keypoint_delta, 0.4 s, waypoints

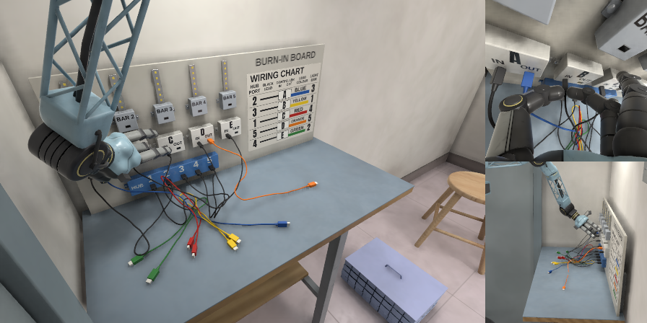R -321 345 582, -11 59 80, 80 -43 42, 3, tips 0 -15 159, 30 98 174, 0 11 162, -30 99 175. Camera 505, -2 51 86, 100 3 0

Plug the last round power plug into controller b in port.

R499501501489505494514492506t500494499i500526483m500509498r500526482
